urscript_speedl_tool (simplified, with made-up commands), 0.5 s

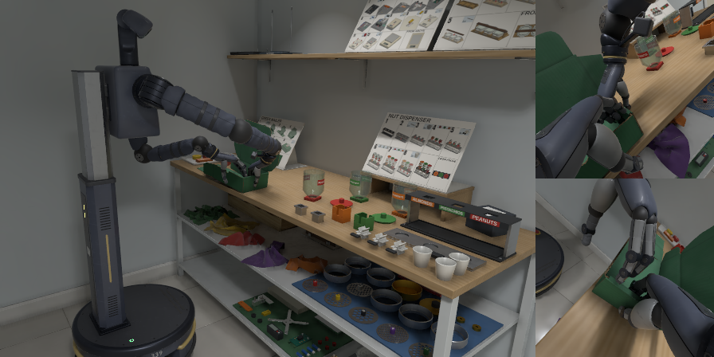R -49 542 1879, 0 100 0, -69 0 73, 7, tips 15 51 122, 21 73 126, 4 73 125, -12 72 122, -28 81 109. L -142 500 1849, 29 95 -6, -91 26 -31, 78, tips 15 -1 125, 23 -96 125, 4 -92 125, -12 -92 122, -27 -94 108. Base. Camera 1354, 1 26 97, 100 -2 0

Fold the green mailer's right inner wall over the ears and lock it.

right: speedl(in_tool([-0.001, 0.009, -0.001, 0.00, 0.00, 0.00]), a=5)
right: rq_move(255)
right: set_thumb([0.008, 0.048, -0.035])
right: set_index([-0.002, -0.025, -0.006])
right: set_middle([0.000, -0.015, -0.003])
right: set_ring([0.000, -0.007, -0.002])
right: set_little([0.000, 0.000, 0.000])
left: speedl(in_tool([0.003, -0.007, -0.032, 0.00, 0.00, 0.00]), a=5)
left: rq_move(64)
left: set_thumb([0.000, 0.000, 0.000])
left: set_index([-0.003, 0.010, 0.001])
left: set_middle([0.000, 0.000, 0.000])
left: set_ring([0.000, 0.000, 0.000])
left: set_little([0.000, 0.000, 0.000])
set_base([0.000, 0.000, 0.000])
